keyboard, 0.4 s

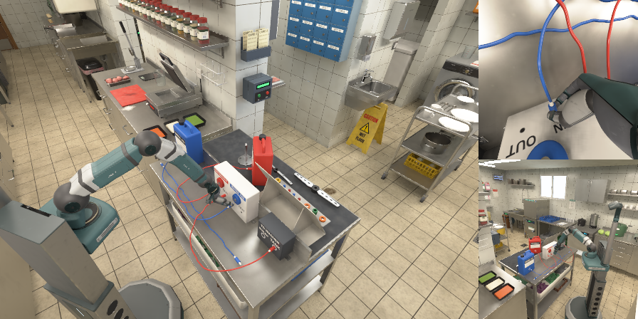R -46 1075 913, 83 55 -10, -44 76 48, 4, tips 16 33 124, 16 57 125, 6 45 62. Base. Camera 1138, 0 64 77, 100 -1 0

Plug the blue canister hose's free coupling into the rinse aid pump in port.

> a3 f1 s2 thumb -1 -24 8 index -3 22 9
